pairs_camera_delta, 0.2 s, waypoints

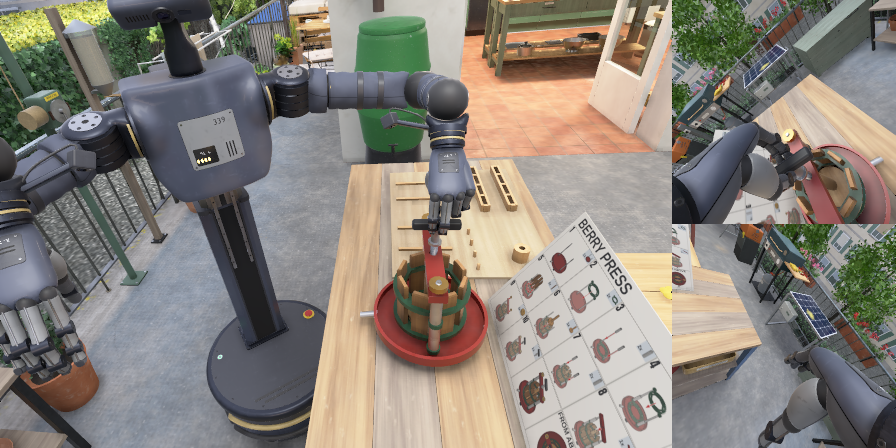R -332 128 486, 10 80 59, 48 49 -73, 96, tips 15 -12 123, 21 106 124, 4 106 125, -13 107 122, -28 104 102. L 188 -1 716, 9 80 60, 11 -60 79, 13, tips 16 -32 124, 24 -60 125, 7 -60 126, -10 -42 56, -22 -42 51. Base. Camera 745, -10 -80 -59

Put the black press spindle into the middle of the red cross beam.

R: position x=+0 y=+0 z=+0 thumb thumb_x=+0 thumb_y=+0 thumb_z=+0 | L: position x=-1 y=+1 z=+2 rotation rx=-0.4 ry=+0.4 rz=-0.4 grip=-13 thumb thumb_x=+2 thumb_y=-17 thumb_z=-6 index index_x=-2 index_y=+9 index_z=-3 middle middle_x=-1 middle_y=+8 middle_z=-4 ring ring_x=-1 ring_y=+1 ring_z=+1 little little_x=+1 little_y=+0 little_z=+0
